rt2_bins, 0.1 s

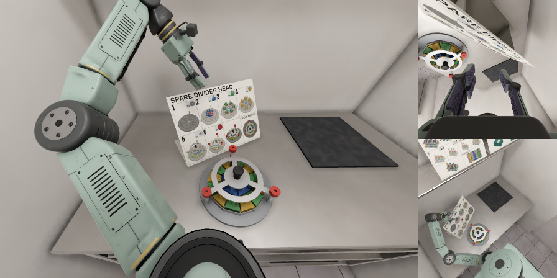R 748 10 330, 0 -58 -81, 89 -37 27, 50. Base. Camera 239 -2 510, 73 -2 -68, -2 -100 0

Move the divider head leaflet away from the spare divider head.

0 133 131 127 125 137 139 150 128 128 128
